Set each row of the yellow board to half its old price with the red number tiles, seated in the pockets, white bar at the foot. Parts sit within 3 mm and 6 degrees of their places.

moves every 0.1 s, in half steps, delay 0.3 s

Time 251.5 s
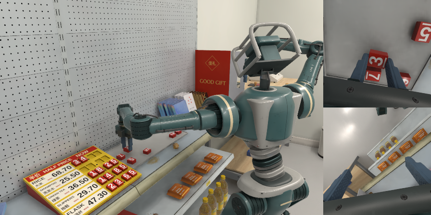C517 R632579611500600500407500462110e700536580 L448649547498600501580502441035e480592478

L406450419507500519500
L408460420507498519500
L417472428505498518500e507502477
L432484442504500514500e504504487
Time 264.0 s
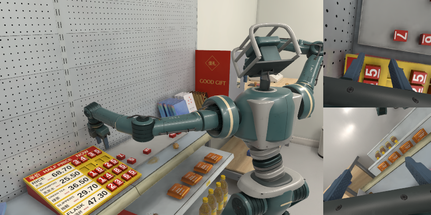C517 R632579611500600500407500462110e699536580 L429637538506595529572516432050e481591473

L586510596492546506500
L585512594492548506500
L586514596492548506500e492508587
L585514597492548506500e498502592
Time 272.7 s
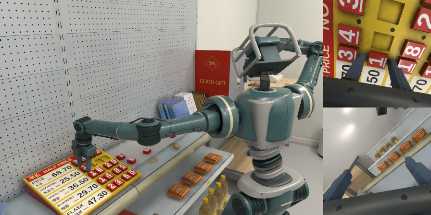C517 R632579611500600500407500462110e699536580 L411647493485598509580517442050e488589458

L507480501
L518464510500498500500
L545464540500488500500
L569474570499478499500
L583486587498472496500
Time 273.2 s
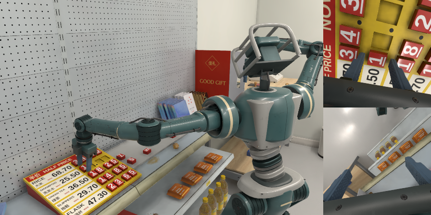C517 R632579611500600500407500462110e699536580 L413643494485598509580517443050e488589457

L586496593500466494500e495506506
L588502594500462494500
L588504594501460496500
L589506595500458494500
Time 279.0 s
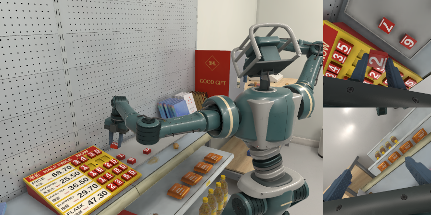C517 R632579611500600500407500462110e699536580 L436634519481598502592519466035e489588456

L438504434500522506500
L455504452499514504500
L470504468499510501500
L486502485
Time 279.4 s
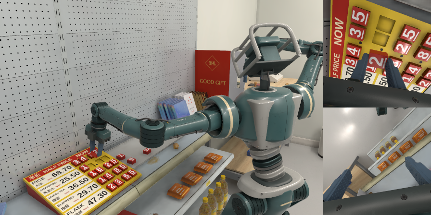C517 R632579611500600500407500462110e699536580 L420634501478597507582522447035e491588452

hold
L500500500
hold
L500504503
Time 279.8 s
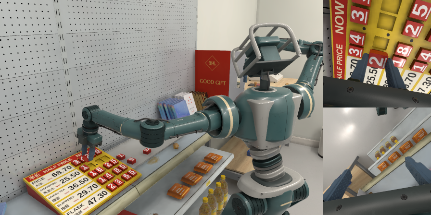C517 R632579611500600500407500462110e699536580 L416635496477597507579523443035e491588453

L503518511
L507532519499500499500
L505538518
L502536513
L500526508
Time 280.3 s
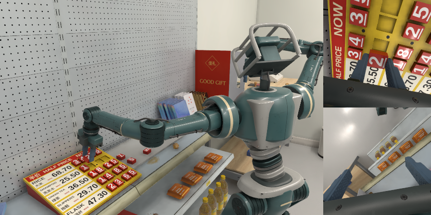C517 R632579611500600500407500462110e699536580 L416639498478597507579522443035e491588453

L502518504
L503510503e500510497
L503506503e501508499
L501506501500502497500
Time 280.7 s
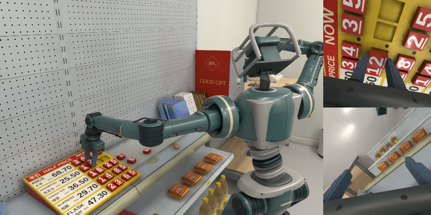C517 R632579611500600500407500462110e699536580 L417645500478597507579522443035e490588454

L500508500501502493500
L497508500502502489500
L496508502502502489500
L497504500501500493500
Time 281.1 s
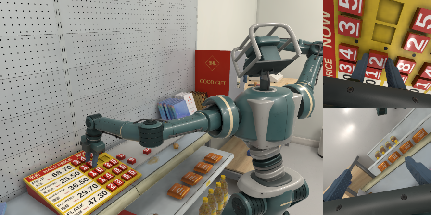C517 R632579611500600500407500462110e699536580 L417646501480598507579520442035e490589455

hold
hold
L499502501500500500515
hold
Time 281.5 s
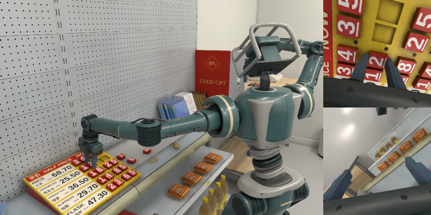C517 R632579611500600500407500462110e700536580 L417647501486599508580516442035e488589457

hold
hold
hold
hold
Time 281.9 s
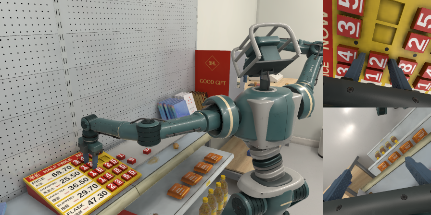C517 R632579611500600500407500462110e700536580 L416647501487599508580516442050e488589458

L503480500
L510458504
L526438525497498497500
L541432553495498493500
L556452579495498490500
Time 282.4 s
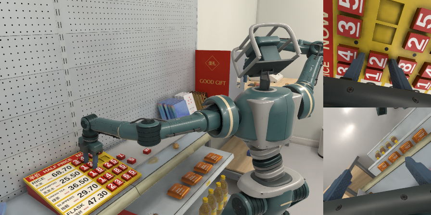C517 R632579611500600500407500462110e699536580 L417644501486599509580516442050e488589457

L563484591495498490500
L563522591494498489500
L559550587494498489500
L551564578494498489500
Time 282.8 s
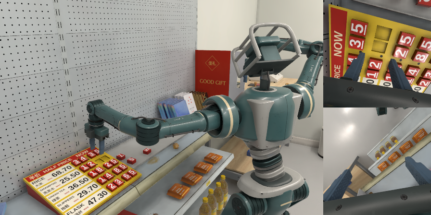C517 R632579611500600500407500462110e699536580 L427633514491599505581510443050e486589462

L545564564497498492500
L534548546498498496500
L522528530500498497500
L509512514500500497500
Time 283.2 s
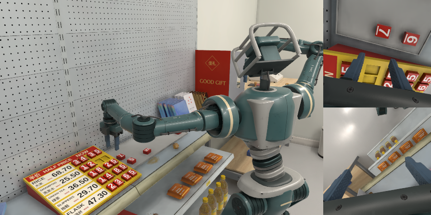C517 R632579611500600500407500462110e699536580 L439644532499600500583501444050e482591471

hold
hold
L501516501501500501500
L503532503
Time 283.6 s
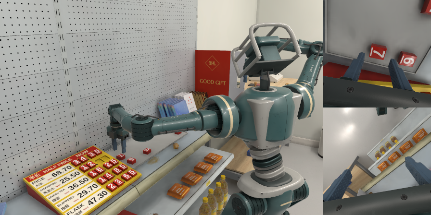C517 R632579611500600500407500462110e699536580 L443649538501600499583499445050e481592474

L503536500
L501532501500500500493
L500520500
L500510500
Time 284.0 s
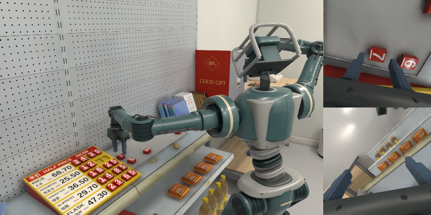C517 R632579611500600500407500462110e700536580 L443654538500600500583500445050e481592474

hold
hold
L500498500500500500482
hold
